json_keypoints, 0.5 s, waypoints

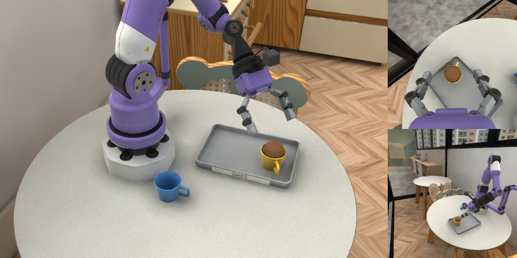R 264 75 650, 58 -48 -66, -64 -77 0, 82. Camera 337 -585 1150, -27 74 -62, 94 34 0
{"arm": {"points": [194.3, 133.0, 729.5, 296.3, 114.3, 650.5, 230.9, 36.0, 650.3]}}

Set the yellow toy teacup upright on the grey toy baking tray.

{"arm": {"points": [194.2, 134.7, 780.2, 293.2, 117.9, 697.0, 227.6, 39.8, 697.3]}}
